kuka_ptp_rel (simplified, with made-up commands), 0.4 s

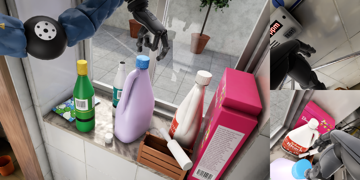R joints 71 44 -27 55 8 -110 71, 536 -631 397, 0 3 -100, -11 -99 -3, 59, tips 17 9 123, 27 85 124, 6 85 124, -13 40 67. L joints 84 53 -56 117 67 -99 55, 478 250 477, 0 0 -100, -100 0 0, 96, tips 17 13 122, 29 -106 123, 6 -107 125, -18 -107 121. Torso joints 606. Camera -23 -793 630, 78 28 -56, 40 -91 11

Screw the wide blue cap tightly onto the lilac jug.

R: PTP_REL {A1 -0.50, A2 -1.08, A3 -0.06, A4 0.57, A5 -0.30, A6 -0.60, A7 1.14}
R: GRIP(59.9)
L: PTP_REL {A1 -0.01, A2 -0.01, A3 -0.01, A4 -0.05, A5 -0.01, A6 0.03, A7 -0.04}
